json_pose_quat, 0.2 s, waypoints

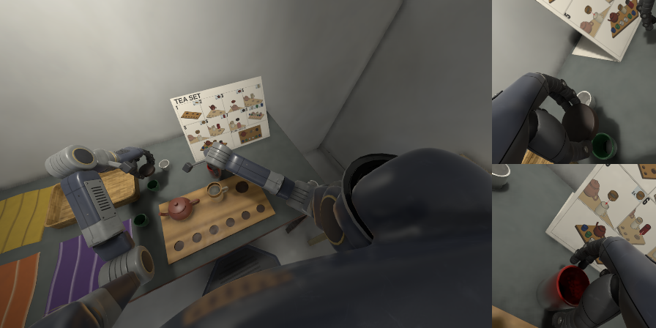R 513 -66 68, 0 0 -100, 100 0 0, 72, tips 15 4 125, 23 92 126, 6 91 125, -10 40 66, -21 39 60. L 558 177 143, 0 0 -100, -82 57 0, 48, tips 16 -15 124, 24 -78 125, 7 -78 125, -10 -43 56, -22 -42 51. Base. Head -25 56. Camera 96 -30 675, 50 -23 -83, -42 -91 0
{"right": {"position": [0.513, -0.066, 0.068], "rotation": [0.001, 0.706, 0.708, -0.001], "gripper": 0.072, "thumb": [0.015, 0.004, 0.125], "index": [0.023, 0.092, 0.126], "middle": [0.006, 0.091, 0.125], "ring": [-0.010, 0.040, 0.066], "little": [-0.021, 0.039, 0.060]}, "left": {"position": [0.558, 0.177, 0.143], "rotation": [0.003, -0.462, 0.887, 0.000], "gripper": 0.048, "thumb": [0.016, -0.015, 0.124], "index": [0.024, -0.078, 0.125], "middle": [0.007, -0.078, 0.125], "ring": [-0.010, -0.043, 0.056], "little": [-0.022, -0.042, 0.051]}, "base": [0.000, 0.000, 0.000], "head": [-0.435, 0.981]}

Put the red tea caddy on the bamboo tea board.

{"right": {"position": [0.513, -0.067, 0.055], "rotation": [0.001, 0.707, 0.707, 0.000], "gripper": 0.076, "thumb": [0.015, 0.002, 0.125], "index": [0.024, 0.092, 0.125], "middle": [0.006, 0.093, 0.125]}, "left": {"position": [0.559, 0.177, 0.143], "gripper": 0.033, "thumb": [0.017, -0.033, 0.121], "index": [0.023, -0.069, 0.124], "middle": [0.006, -0.068, 0.122], "ring": [-0.010, -0.044, 0.056]}}
